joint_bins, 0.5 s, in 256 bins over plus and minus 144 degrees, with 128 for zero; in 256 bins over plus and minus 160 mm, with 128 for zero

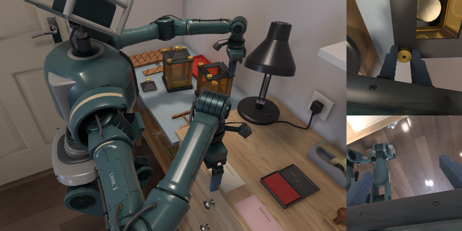R joints 113 91 -87 135 -72 109 -134, 269 -349 1033, 0 -1 -100, 0 -100 1, 110. L joints 88 18 -78 53 82 -98 -162, 609 153 961, 0 -1 -100, 27 96 -1, 22. Torso joints 360. Base. Camera 64 -730 1597, 22 71 -67, 95 -30 0

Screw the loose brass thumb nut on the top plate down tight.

128 128 128 128 128 128 128 255 128 128 129 128 127 127 170 86 127 128 128 128
